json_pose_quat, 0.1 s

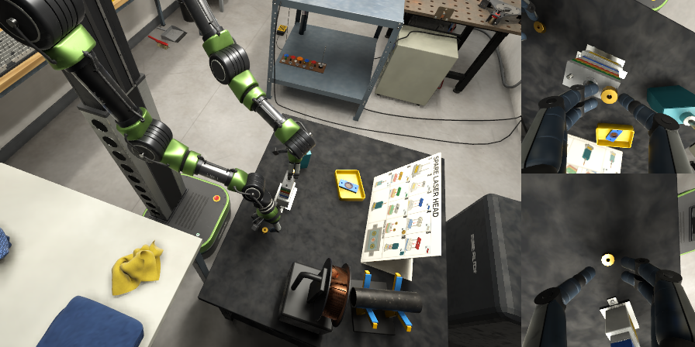R 573 -186 62, -3 0 -100, -96 26 3, 36, tips 0 -27 146, 12 26 146, -12 26 146. L 603 28 169, 5 -5 -100, -29 95 -6, 28, tips 0 23 145, 12 -22 147, -12 -22 146. Base. Camera 664 -604 1054, -16 53 -83, 94 34 4
{"right": {"position": [0.573, -0.186, 0.062], "rotation": [0.011, 0.607, -0.794, -0.012], "gripper": 0.036, "thumb": [0.000, -0.027, 0.146], "index": [0.012, 0.026, 0.146], "middle": [-0.012, 0.026, 0.146]}, "left": {"position": [0.603, 0.028, 0.169], "rotation": [0.020, -0.148, 0.988, -0.026], "gripper": 0.028, "thumb": [0.000, 0.023, 0.145], "index": [0.012, -0.022, 0.147], "middle": [-0.012, -0.022, 0.146]}, "base": [0.000, 0.000, 0.000]}

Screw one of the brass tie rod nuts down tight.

{"right": {"position": [0.573, -0.185, 0.062], "middle": [-0.012, 0.026, 0.147]}, "left": {"position": [0.602, 0.029, 0.169], "rotation": [0.034, -0.458, 0.887, -0.043], "gripper": 0.029, "thumb": [0.000, 0.024, 0.145], "index": [0.012, -0.023, 0.147]}}
